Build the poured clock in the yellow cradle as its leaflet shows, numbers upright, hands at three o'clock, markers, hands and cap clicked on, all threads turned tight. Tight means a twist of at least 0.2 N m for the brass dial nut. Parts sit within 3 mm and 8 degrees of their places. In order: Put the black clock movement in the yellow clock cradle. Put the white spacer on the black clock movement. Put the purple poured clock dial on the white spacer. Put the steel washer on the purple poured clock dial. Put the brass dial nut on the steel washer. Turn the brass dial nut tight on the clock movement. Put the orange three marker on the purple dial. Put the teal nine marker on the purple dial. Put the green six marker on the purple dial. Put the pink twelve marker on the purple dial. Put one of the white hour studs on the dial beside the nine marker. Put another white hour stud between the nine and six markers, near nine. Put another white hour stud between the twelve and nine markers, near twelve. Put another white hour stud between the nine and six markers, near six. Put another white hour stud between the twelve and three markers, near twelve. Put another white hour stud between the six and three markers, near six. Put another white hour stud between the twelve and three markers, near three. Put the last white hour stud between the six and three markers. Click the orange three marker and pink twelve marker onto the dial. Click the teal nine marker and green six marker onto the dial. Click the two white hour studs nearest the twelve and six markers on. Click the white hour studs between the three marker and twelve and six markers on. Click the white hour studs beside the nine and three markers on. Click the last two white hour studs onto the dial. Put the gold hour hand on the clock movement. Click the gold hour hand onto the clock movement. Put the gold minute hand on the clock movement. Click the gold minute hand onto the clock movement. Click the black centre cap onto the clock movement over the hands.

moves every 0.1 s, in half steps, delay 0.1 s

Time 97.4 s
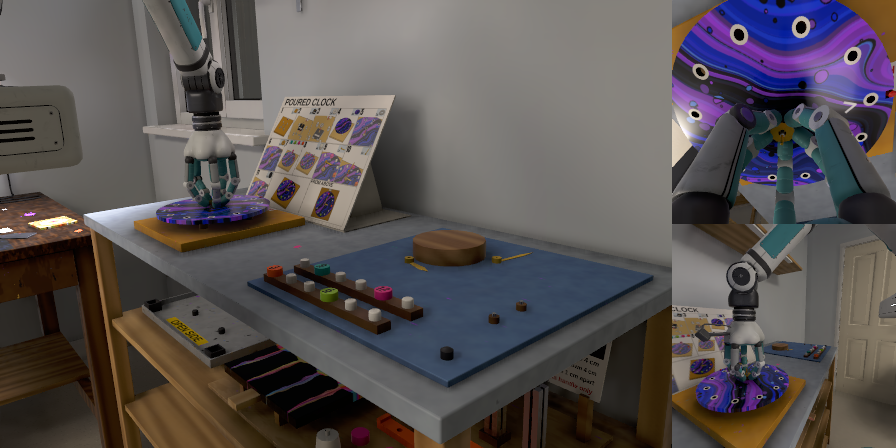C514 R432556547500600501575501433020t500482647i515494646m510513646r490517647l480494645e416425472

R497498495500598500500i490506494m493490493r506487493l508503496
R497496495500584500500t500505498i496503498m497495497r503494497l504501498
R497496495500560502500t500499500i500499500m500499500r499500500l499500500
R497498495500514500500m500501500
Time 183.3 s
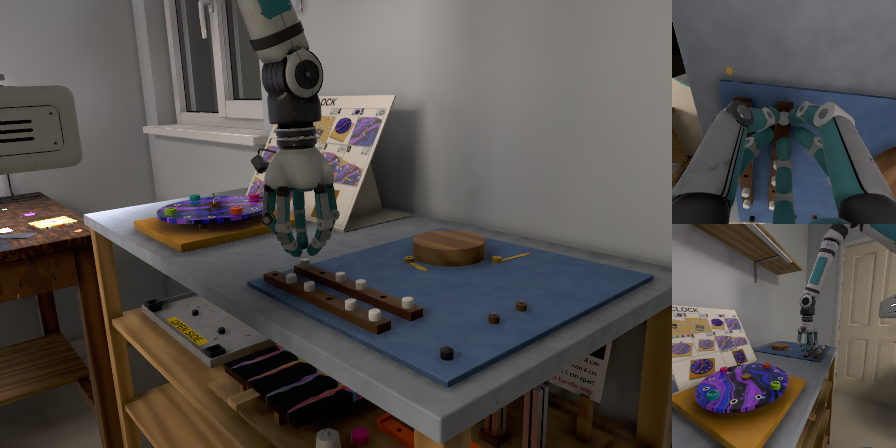C514 R485558460501600499598499482025t500479647i520494646m512517647r488516647l480494647e447405433

R500516498t500506500i496501500m497496500r504495500l505502500
R500512498l505502500
Rt500506499i496501500m497496500r504495499l506502499
R498500498t500506499i495501500m497495499r504495499l506502499
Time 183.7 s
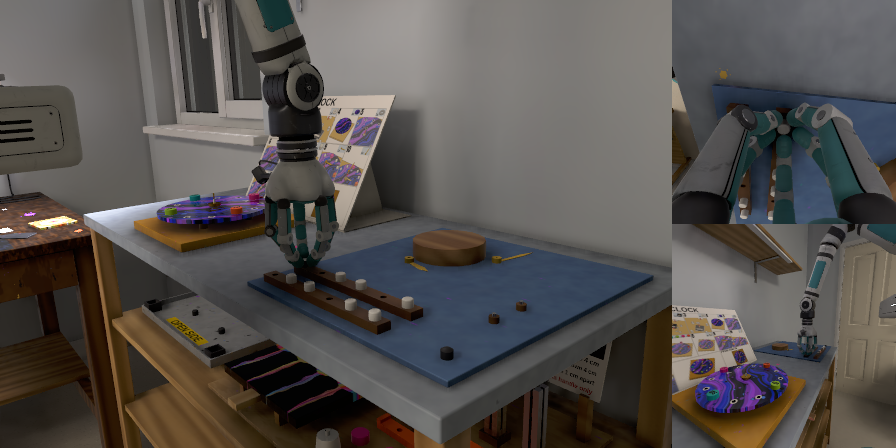C514 R485563460501600499598499482017t500484647i517495647m510514647r491513647l484495647e450408435

Rt500505500m497496500r502497500l505501500
Rt500499500i495502500m500499500r500499499l501500500
Ri495502500
Rt500504498i498501499m498497498r503496498l504501498
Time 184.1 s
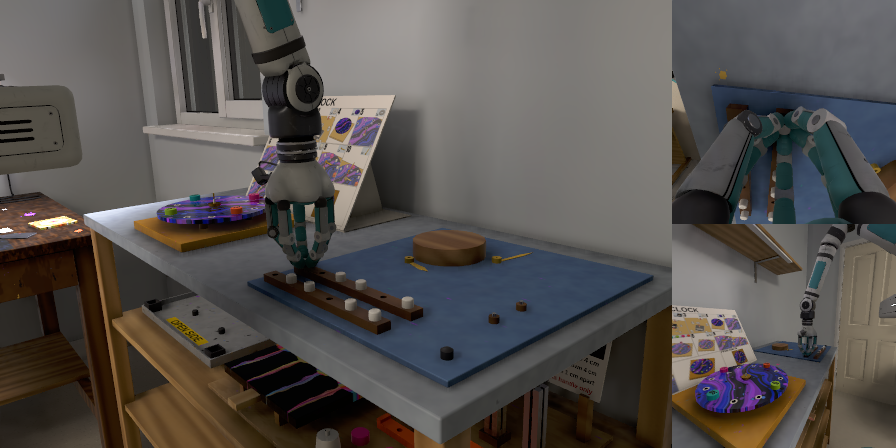C514 R485563460501600499598499482012t500487648i513495647m508512648r492512648l487496648e450408435

R500498498t500508497i494502496m495493496r506491496l509503496
R500488498t500509496i491503494m493491494r508489494l512504494
R498474502i491503494l511503494
R489458518
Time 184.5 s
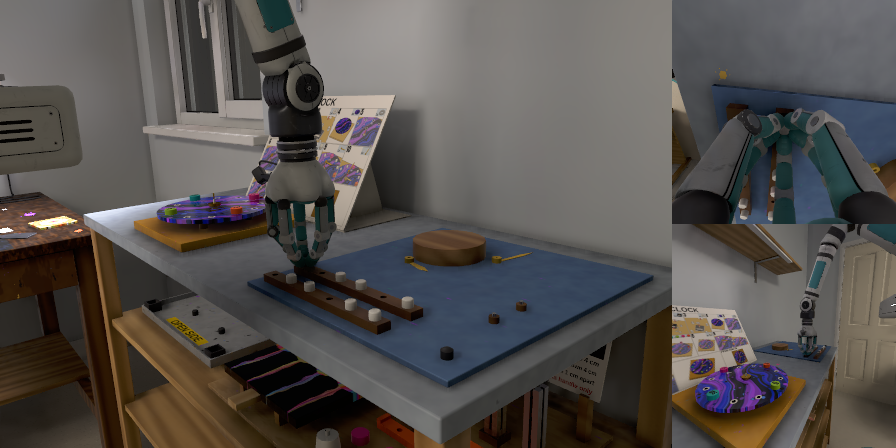C514 R485562460501600499598499482010t500488647i512496647m508511647r493511648l488496647e449407434

R477452543
R462460571
R450472593
R447482605t500509496i491503495m493490494r508489493l511504494
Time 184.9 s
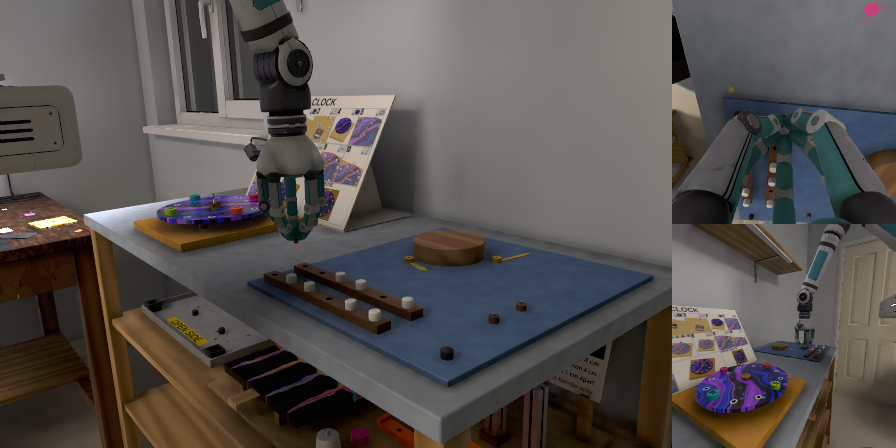C514 R480553470501600499598499482009t500488647i512496646m508511647r493511648l488496647e441402436

R444488606t500510495i490503494m493489493r508488491l513504492
R444490606i489504493m492488492r509487490
R445492605r509487491l514504492
R447492605
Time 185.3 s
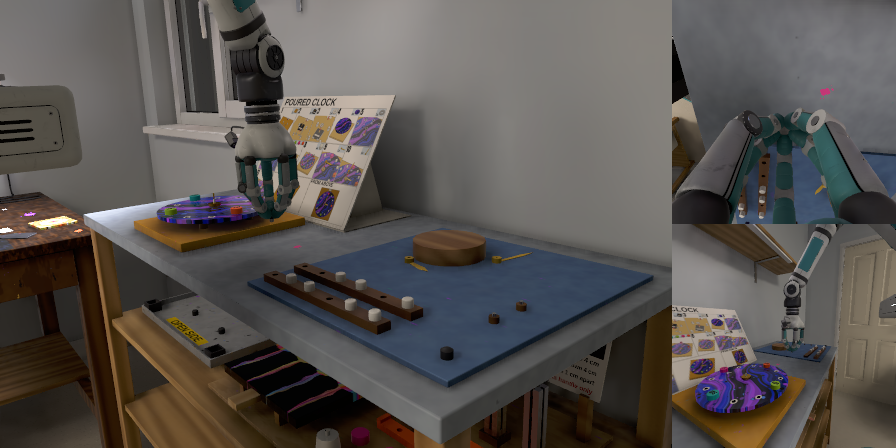C514 R468550494501600499598499482009t500488647i512496646m508510647r493511647l488496647e433404446

R445490605t500511494m492489492l513504492
R445490605
R447490605
R447492605
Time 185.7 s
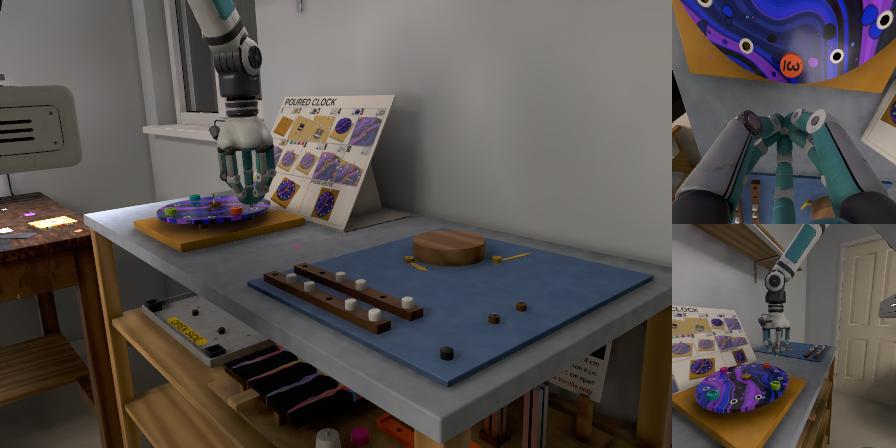C514 R455548518501600499598499482009t500488647i512496646m508510647r493511647l489496647e426410457

R445492605
R445490605
R447490605i490504494
R447494605
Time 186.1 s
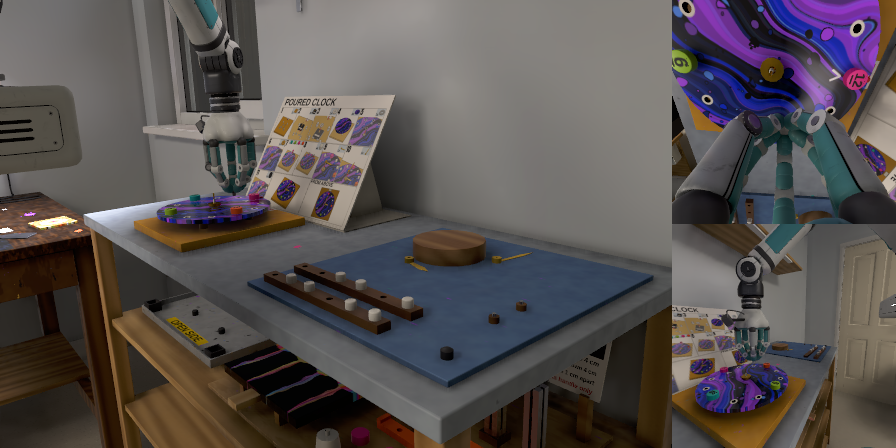C514 R443547543501600499598499482009t500488647i512496646m508510647r493511647l489496647e420419467

R447498601
R453506588504500503500
R463514569
R479520541502500500500
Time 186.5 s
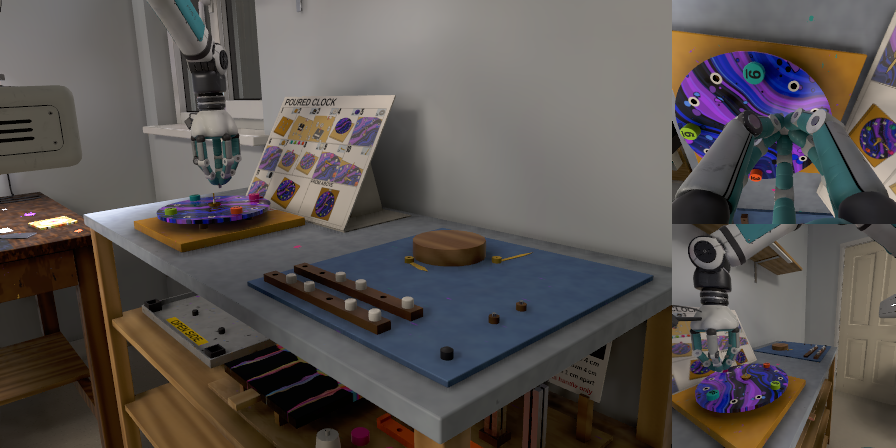C514 R431547565500600499598500482009t500488647i512496646m508510647r493511647l489496647e414435477

R491520517
R498510502
hold
Rt501511494i491503495r509486491
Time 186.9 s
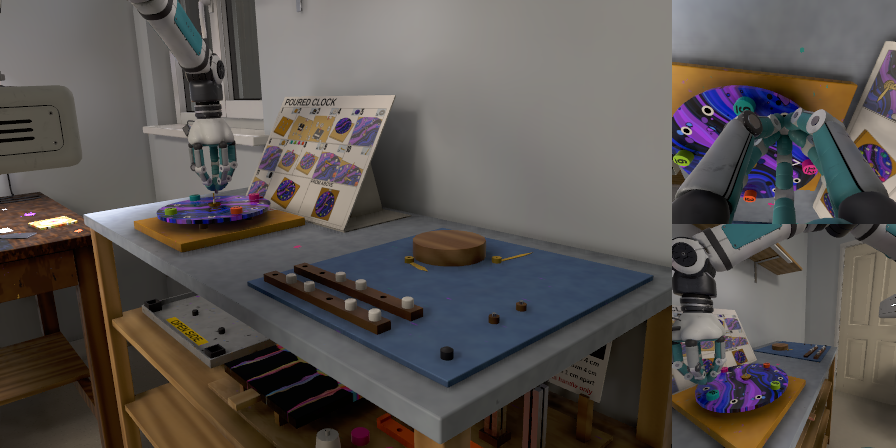C514 R428551571500600499598500482009t500488647i512496646m508510647r493511647l489496647e413444481

hold
R500498498
R500502498
R501506496t501512493m491490493r509486490
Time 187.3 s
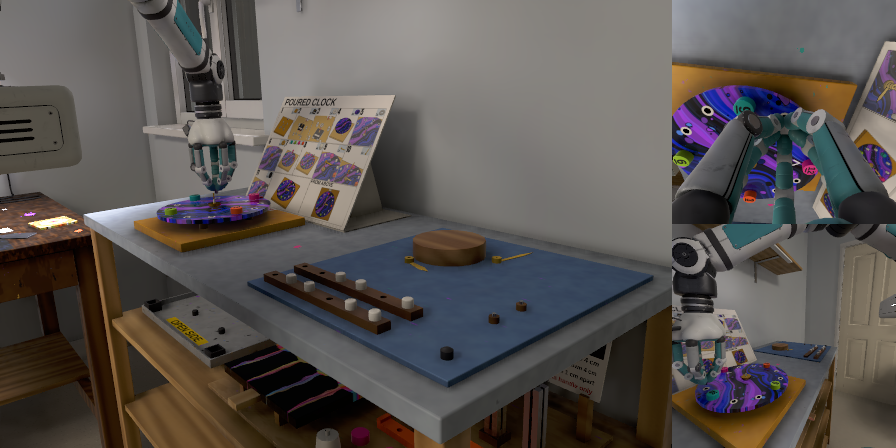C514 R428551571500600500598500482009t500488647i512496647m508510647r493510647l489496647e413444481

R501508496
R501510496
R500510498
R500508498
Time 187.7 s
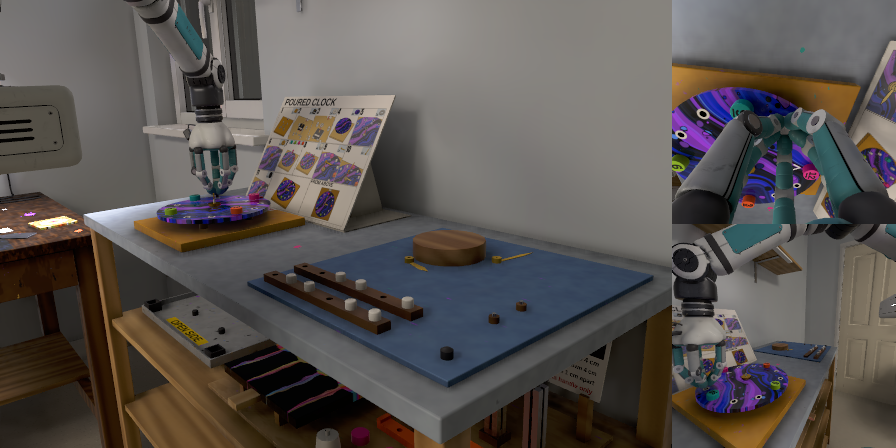C514 R429554571500600500598500482009t500488647i512496647m508511647r493511647l489496647e413445481

R499506496t501511493
R498502498t501511493
R498500498t501511493m492489492
Rt501511494
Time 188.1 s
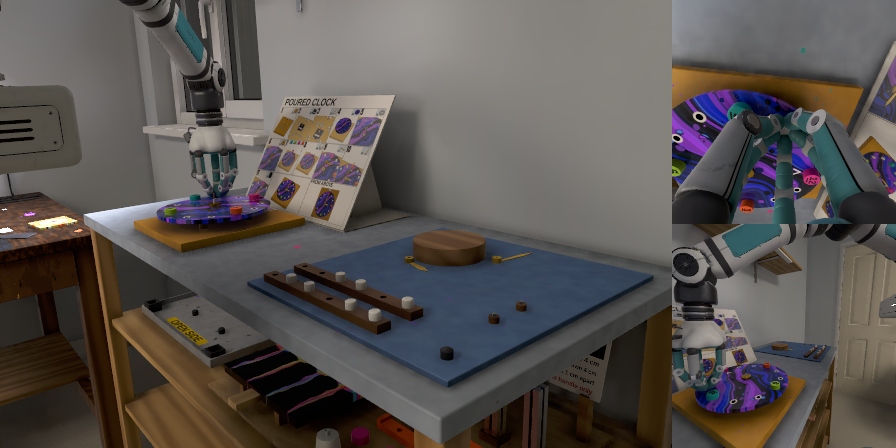C514 R429556571500600500598500482009t500488647i512496647m508511647r493511647l489496647e413446481

Rt501511494
Rt501512494
Rt501509496i493503497m493492495r507489493l510503495
R501500496t500503499i498501499m498497499r503496498l503501499
R501502496t500500499i501500500m500501500r500501500l499500500
Rt500499500
